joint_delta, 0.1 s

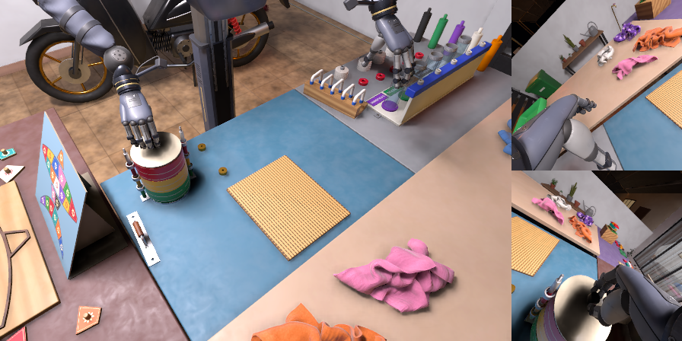R joints 42 106 -84 129 -3 -30 102, 384 -454 205, 22 -2 -98, 96 -18 22, 16, tips 14 31 124, 22 64 125, 4 61 125, -12 58 122, -28 59 109. L joints 68 29 -56 95 41 -91 50, 630 126 343, 0 0 -100, -100 0 0, 96, tips 15 12 123, 21 -106 124, 4 -106 125, -13 -107 122, -28 -104 102. Torso joints 770. Base. Camera 1056 -576 818, -53 37 -76, 56 83 1

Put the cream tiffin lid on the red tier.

R502493492495488498508486t501515495i499489496m500496498l500500500 B500500500
